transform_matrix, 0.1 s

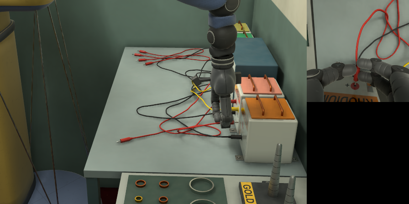R 754 -564 80, 8 0 -100, -6 100 0, 0, tips 0 -14 159, 15 7 160, -15 11 161. Base. Camera 604 -1704 682, -4 90 -43, 100 5 0
matrix: -0.995 -0.056 0.079 0.754 -0.056 0.998 0.004 -0.564 -0.079 0.000 -0.997 0.080; gripper: 0.000; thumb: 0.000 -0.014 0.159; index: 0.015 0.007 0.160; middle: -0.015 0.011 0.161
base: 0.000 0.000 0.000

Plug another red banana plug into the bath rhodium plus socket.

matrix: -0.996 -0.057 0.062 0.758 -0.057 0.998 -0.001 -0.563 -0.062 -0.005 -0.998 0.077; thumb: 0.000 0.002 0.148; index: 0.015 -0.006 0.152; middle: -0.015 -0.005 0.152
